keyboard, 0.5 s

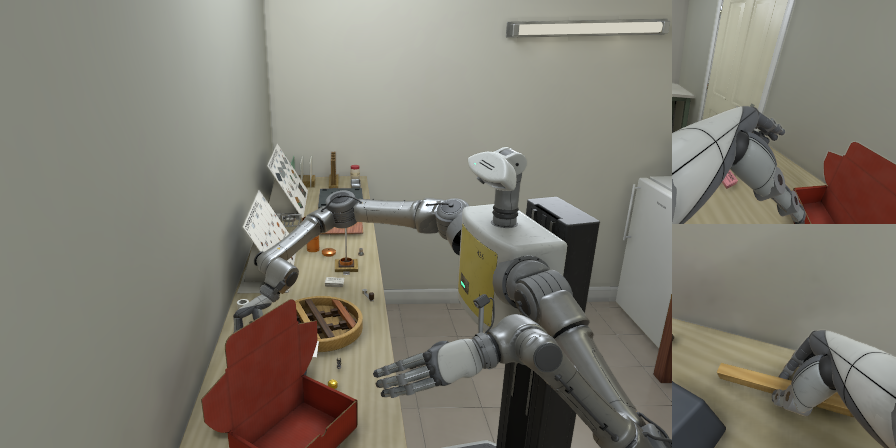R -275 930 1396, 3 84 -54, -100 0 -7, 5, tips 16 35 134, 17 66 135, 7 47 77, -11 44 69. L 104 640 872, -78 50 36, 55 28 79, 104, tips 9 10 133, 25 -112 135, 6 -113 135, -11 -113 131. Base. Camera 948, -1 37 93, 100 2 0

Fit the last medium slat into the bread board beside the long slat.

R> r23 x5 thumb 0 2 0 index 0 -1 0 middle 0 0 -4 ring 0 1 -5
